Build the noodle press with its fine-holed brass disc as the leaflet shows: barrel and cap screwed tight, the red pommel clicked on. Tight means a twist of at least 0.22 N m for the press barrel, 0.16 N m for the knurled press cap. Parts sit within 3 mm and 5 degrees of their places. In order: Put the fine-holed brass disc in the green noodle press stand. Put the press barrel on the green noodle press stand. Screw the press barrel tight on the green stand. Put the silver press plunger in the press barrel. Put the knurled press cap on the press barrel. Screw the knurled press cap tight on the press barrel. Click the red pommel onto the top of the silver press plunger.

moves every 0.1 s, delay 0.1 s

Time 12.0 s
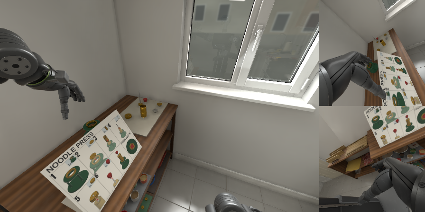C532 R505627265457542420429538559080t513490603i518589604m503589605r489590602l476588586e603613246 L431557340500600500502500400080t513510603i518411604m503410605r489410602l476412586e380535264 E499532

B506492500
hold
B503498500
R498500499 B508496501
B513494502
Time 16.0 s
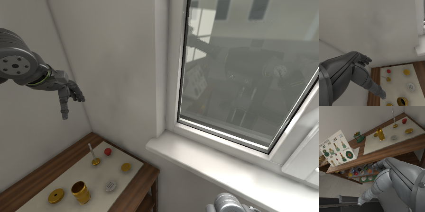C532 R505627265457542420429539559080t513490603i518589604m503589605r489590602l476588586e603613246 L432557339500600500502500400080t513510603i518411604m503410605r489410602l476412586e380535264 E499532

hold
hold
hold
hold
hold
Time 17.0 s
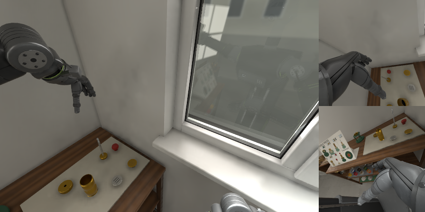C533 R509626265449542425435538566080t513490603i518589604m503589605r489590602l476588586e605612236 L443556346500600500492500400080t513510603i518411604m503410605r489410602l476412586e385534277 E505534

E630539
E627538
E608532
E577523
hold
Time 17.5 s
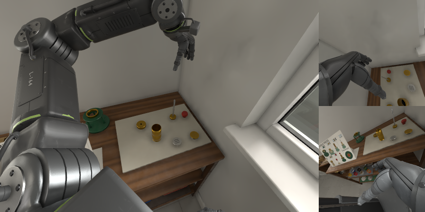C544 R529622253414542471488539592080t513490603i518589604m503589605r489590602l476588586e588608172 L526552357500600500433500426080t513510603i518411604m503410605r489410602l476412586e438530337 E542545

hold
hold
hold
hold
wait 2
L501506498t500495501i500505501m500505500r500505500l500503502
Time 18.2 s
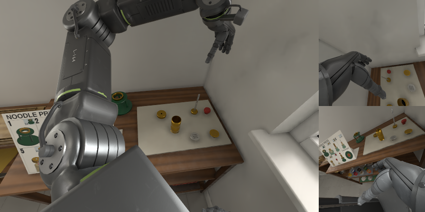C547 R532621249411542484502539592080t513490603i518589604m503589605r489590602l476588586e578607160 L545551352500600500423500436080t513510603i518411604m503410605r489410602l476412586e454529345 E550547

L504514498t500490501i500510501m500511500r500511500l500508504e501500500
L508527498500499500500t500493502i500504501m500504500r500507500l500505503
L511538498t500481502i500509501m500506500r500505500l500504502
L515551497500498500500t500497500i500503500m500503500l500501500
L518560497t500489500i500506500m500504500l500502501
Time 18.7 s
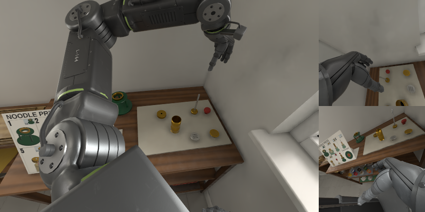C547 R532621249411542484502539592080t513490603i518589604m503589605r489590602l476588586e579607160 L548560352500600500423500436061t513495606i518422606m503419605r490420602l476419589e455530346 E550547

L519566497500498500500t500509498i500497499m500501500
L520568496500498499500t500501500i500501500m500502500l500499500e520518507
L520569496500498499500t500506499i500498500m500499500e524517506
L521570496500498499500i500499500m500499500e528517505
L520570496m500499500
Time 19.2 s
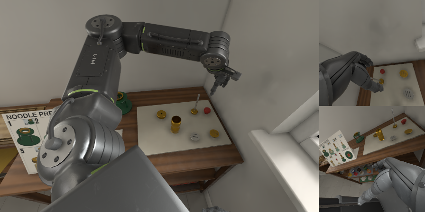C547 R532621249411542484502539592080t513490603i518589604m503589605r489590602l476588586e578607160 L555584351500600500425499434062t513497605i518423606m503422605r490420602l477421590e462537349 E550547

L521570496501498499500
L520570496501498499500
L520570496500498500500
L520570497500498500500e537532498
L520570497500498499500e536534495
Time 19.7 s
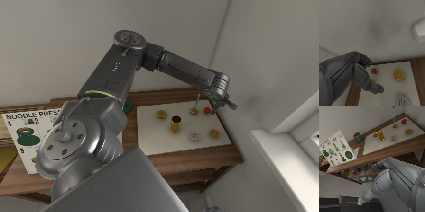C547 R532621249411543484502539592080t513490603i518589604m503589605r489590602l476588586e578607160 L564616350499600500427499431066t512500605i518421606m503421605r490421602l477421590e475547350 E550547

L520570496501498499500e537536492
L519568496501498499500e534538490
L516561497501498499500e532538488
L513551498e526533488
L509537498
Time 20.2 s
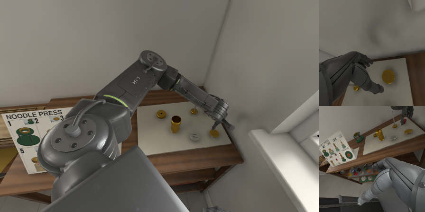C547 R532621249411542484502539592080t513490603i518589604m503589605r489590602l476588586e578607160 L571641349499600500429499430066t512500605i518421606m503421605r490421602l477421590e489561347 E550547

L505525498500499499500
L502513499
hold
hold
hold
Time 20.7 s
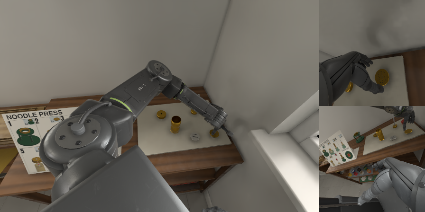C547 R532622249411542484502538592080t513490603i518589604m503589605r489590602l476588586e578607160 L574652349500600500430500429066t512500605i518421606m503421605r490421602l477421590e494568344 E550547

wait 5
L498503500
L498508500
L499514500
L499519499
L499520499
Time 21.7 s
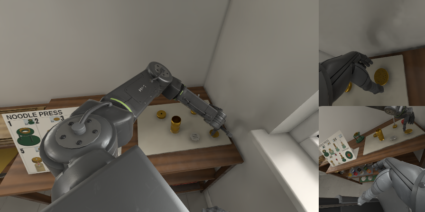C547 R532622249411542484502538592080t513490603i518589604m503589605r489590602l476588586e578607160 L574654349500600500430500429066t512500605i518421606m503421605r490421602l477421590e494570344 E550547

L499519499501500500500
L499515499
L499510500
L499506499
hold
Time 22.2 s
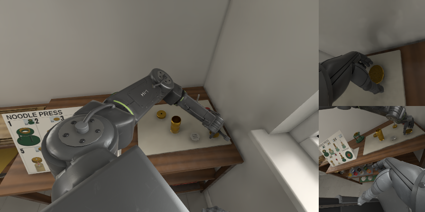C547 R532622249411542484502538592080t513490603i518589604m503589605r489590602l476588586e578607160 L574661349500600500430500429066t512500605i518421606m503421605r490421602l477421590e495574342 E550547

hold
hold
L500499500t500498500i500501500m500503500r500503500l500503501
L501499499t500496500i500504500m500505500r500505500l500505502
Lt500496500m500505500r500505500l500505501
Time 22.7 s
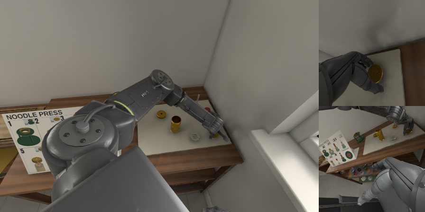C547 R532622249411542484502538592080t513490603i518589604m503589605r489590602l476588586e578607160 L574662349500600500430500429063t513499605i518422606m503423605r490422602l477424591e496575342 E550547

Lt500496500i500504500m500505500r500505500l500504500
Lt500496500i500504500m500505500r500505500l500503500
Lt500496500m500505500r500505500l500504500
Lt500496500i500504500m500505500r500505500l500504500
Lt500496500i500504500m500505500r500505500l500504500
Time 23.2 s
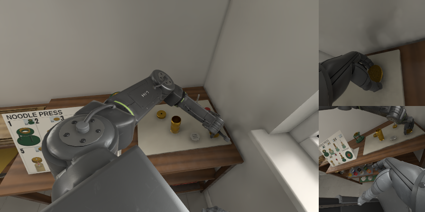C547 R532622249411542484502538592080t513490603i518589604m503589605r489590602l476588586e578607160 L574662349500600500430500429050t513493605i518428606m504431605r490430602l477431592e496575342 E550547

Lt500501500i500504500m500501500r500505500l500504500
Li500504500r500505500l500504500
Lt500499500i500500499m500501500r500503500l500501500
Lt500493500i500501500m500502500
Lt501487499i500504500m500504499
Lt501485499i500507500
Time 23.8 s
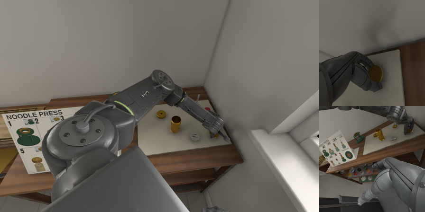C547 R532622249411542484502538592080t513490603i518589604m503589605r489590602l476588586e578607160 L574662349500600500430500429047t513492605i518431605m503432606r490437602l477435592e496575342 E550547

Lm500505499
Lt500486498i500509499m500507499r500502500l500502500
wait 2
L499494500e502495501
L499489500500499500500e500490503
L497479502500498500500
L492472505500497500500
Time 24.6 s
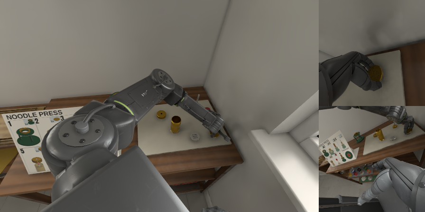C547 R532622249411542484502539592080t513490603i518589604m503589605r489590602l476588586e578607160 L574661349500600500430500429045t513490604i518432605m503433605r490439602l477437592e496574342 E550547

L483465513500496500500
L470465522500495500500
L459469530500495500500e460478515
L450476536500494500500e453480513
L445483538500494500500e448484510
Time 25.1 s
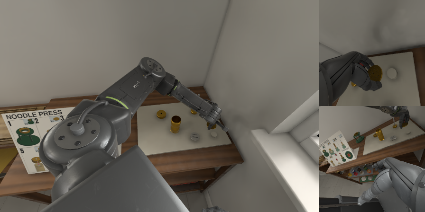C547 R532621249411542484502538592080t513490603i518589604m503589605r489590602l476588586e578607160 L567648355500600501434501425045t513490604i518432605m503433605r490439602l477437592e486566347 E550547

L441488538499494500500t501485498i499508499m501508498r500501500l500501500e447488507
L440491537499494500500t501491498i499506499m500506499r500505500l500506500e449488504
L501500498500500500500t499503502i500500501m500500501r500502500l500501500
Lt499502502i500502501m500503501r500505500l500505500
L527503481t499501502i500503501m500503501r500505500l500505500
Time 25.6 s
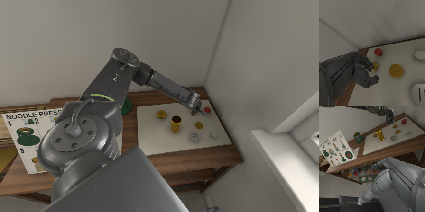C547 R532621249411543484502539592080t513490603i518589604m503589605r489590602l476588586e579607160 L548644369501600500440501420020t513475603i517443605m503441604r490442602l477441592e468560350 E550547

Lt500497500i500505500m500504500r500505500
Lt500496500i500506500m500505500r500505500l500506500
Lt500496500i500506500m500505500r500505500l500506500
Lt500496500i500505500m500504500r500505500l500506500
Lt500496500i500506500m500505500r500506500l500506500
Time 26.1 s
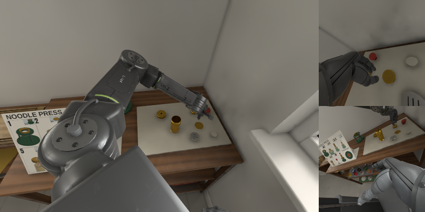C547 R532621249411542484502538592080t513490603i518589604m503589605r489590602l476588586e578607160 L554644364500600501438501421013t513474604i517449606m503447605r490449602l476449592e474562350 E550547

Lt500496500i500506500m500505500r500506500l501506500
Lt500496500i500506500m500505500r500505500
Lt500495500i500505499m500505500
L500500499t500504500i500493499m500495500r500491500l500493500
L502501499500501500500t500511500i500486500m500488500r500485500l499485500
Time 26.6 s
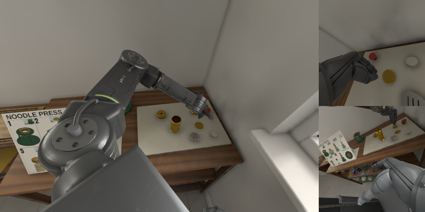C547 R532621249411542484502539592080t513490603i518589604m503589605r489590602l476588586e578607160 L554644364500600501438501421000t513468605i517457606m503454605r490457603l477456592e474562350 E550547

L504504499500502500500t500516500i500481500m500484500r500482500l500482500
L506508498500503500500t500518500i500481500m500483500r500483500l500482500
L506513498500504500500t500518500i500481500m500482500r500483500l500484500
L505518498500505500500t500516500i500484500m500484500r500487500l501487498
L504522498500506500500r500489499
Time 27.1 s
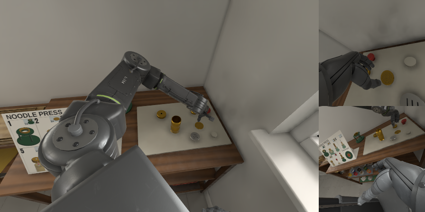C547 R532621249411542484502539592080t513490603i518589604m503589605r489590602l476588586e578607160 L556647364500600500436500423044t513489605i517432606m503432605r489432603l476431593e476563349 E550547

L503525499500507500500l500495498
L501525500500507500500
L500525499500507500500
L500523499500506499500
L499520499500506499500e507509496
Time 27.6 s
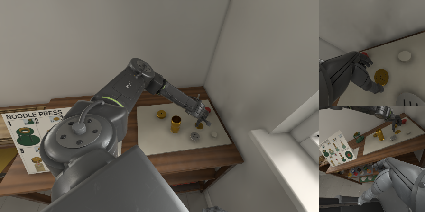C547 R532621249411542484502539592080t513490603i518589604m503589605r489590602l476588586e578607160 L557657364500600500429500430064t513499605i517422605m503422605r489422602l477424591e479569348 E550547

L499516499500505500500
L499510499
L500507499
hold
hold
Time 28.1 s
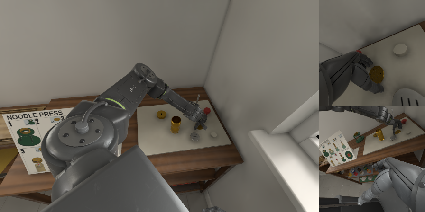C547 R532622249411542484502539592080t513490603i518589604m503589605r489590602l476588586e578607160 L557664364500600500425500434064t513499605i517422605m503422605r489422602l477424591e481572347 E550547

hold
Li500501500m500502500r500502500l500502500
L499500500t500494500i500507500m500507500r500506500l500505501
Lt500492500i500506500l500503500
Lt500496500i500501500m500501500r500505500l499499499
Lt500491500i500504500m500502500r500506500l499500499
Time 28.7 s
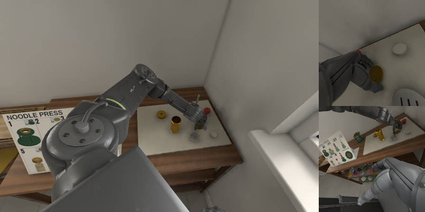C547 R532622249411542484502539592080t513490603i518589604m503589605r489590602l476588586e578607160 L557665364500600500425500434054t513495605i517428605m503427605r489426602l478430593e481573347 E550547

Lt500492500i500505500m500503500l499500499
Ll499499498
Lt500495499i500505500m500504500r500505500l499502498
Lt500494499m500504500
Li500505499r500504500l500502499
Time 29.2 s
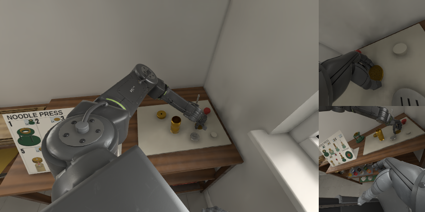C547 R532622249411542484502538592080t513490603i518589604m503589605r489590602l476588586e578607160 L557665364500600500425500434045t513488605i518430606m503430605r490433602l477433592e481573347 E550547

Lt500494500i500506500m500504500r500503500l500502500
Lt500493500
Lt500494500i500505500
Lt500496499i500504499l500501500
L499500500t501498500i500503500m500502500
L497501501t500499500i500502500
L495501503i500501500
L492501505t500499500
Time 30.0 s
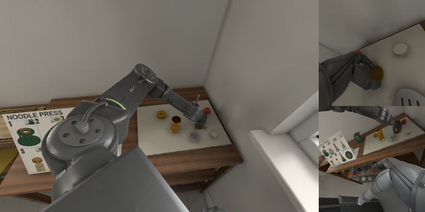C547 R532622249411542484502538592080t513490603i518589604m503589605r489590602l476588586e578607160 L557664365500600500425500434043t513488605i518432605m503432606r490438602l477437592e481572347 E550547

L489501507
L486501509t499499500m500501500
L483501511
L481501513t499499500
L480501514
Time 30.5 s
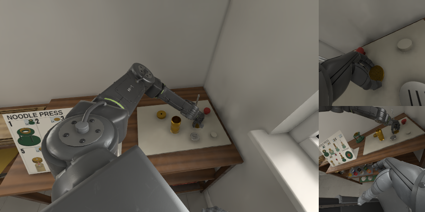C547 R532622249411542484502538592080t513490603i518589604m503589605r489590602l476588586e578607160 L554664367500600500425500434043t513489605i518432605m503433606r490438602l477437592e478572347 E550547

L479501515
L478501515
L478501515t499500500
L478501515
L477501514
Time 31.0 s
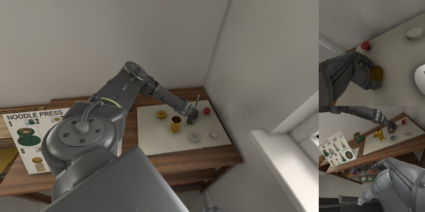C547 R532622249411542484502538592080t513490603i518589604m503589605r489590602l476588586e578607160 L546664373500600500425500434044t513489605i518433605m503433606r490438602l477437592e472571348 E550547

L477501514
L476501513e487495501
L476501512e488495501
L475501510e487496501
L475501507500501500500
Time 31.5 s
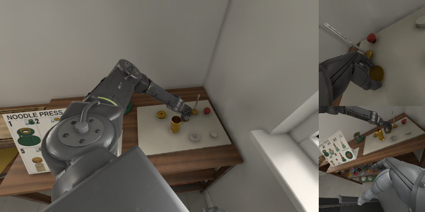C547 R532622249411542484502538592080t513490603i518589604m503589605r489590602l476588586e578607160 L537664379500600500425500434044t513490605i518433605m503433606r490438602l477437592e467569349 E550547

L474500505
L474500501
L474501497500501500500
L474501494
L475500491500502500500
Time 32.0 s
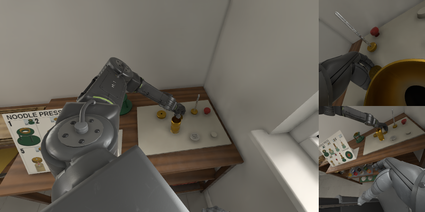C547 R532622249411542484502539592080t513490603i518589604m503589605r489590602l476588586e578607160 L528664381500600500424500435044t513490605i518432605m503433606r490438602l477437592e459568348 E550547

L476500488500502500500
L478501485500503500500
L479501484
L479501482500503500500
L480500482t500499500
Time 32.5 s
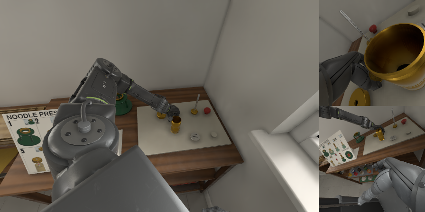C547 R532622249411542484502539592080t513490603i518589604m503589605r489590602l476588586e578607160 L519664376501600500422501437044t513490605i518432605m503433606r490438602l477437592e450567347 E550547

L481500481500502500500
L482501480500502500500
L482501480
L483500479500500500500
L483500479500497501500t500498500
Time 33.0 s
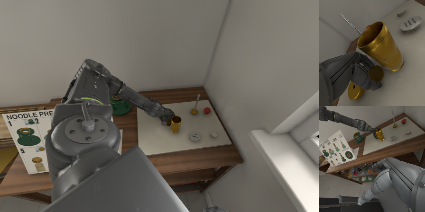C547 R532622249411542484502539592080t513490603i518589604m503589605r489590602l476588586e578607160 L511664369501600500420501439045t513490605i518432605m503432606r490438602l477437592e441567344 E550547

L483500480499493501500
L483501480499487500500
L484501481500482500500
L485500482500480500500
L486500483500478500500
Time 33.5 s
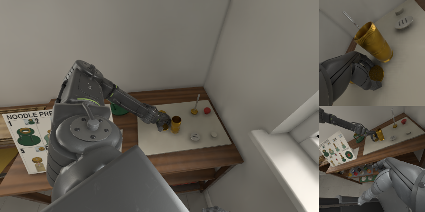C547 R532622249411542484502539592080t513490603i518589604m503589605r489590602l476588586e578607160 L506664362500600500426500432044t512490605i518432605m503432606r490438602l477437592e436567342 E550547

L486500484500478500500e501501500
L485501484500478500500
L484500483500478500500
L483501481500478500500t501499500
L482500480500478500500
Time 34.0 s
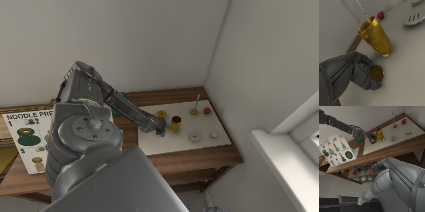C547 R532622249411542484502539592080t513490603i518589604m503589605r489590602l476588586e578607160 L499664356501600500452501412044t512490605i518432605m503432606r490438602l477437592e435567341 E550547

L483500481500479501500
L484501483500480501500t500499500
L486501485500483501500
L488501486500486500500
L490500489500489500500
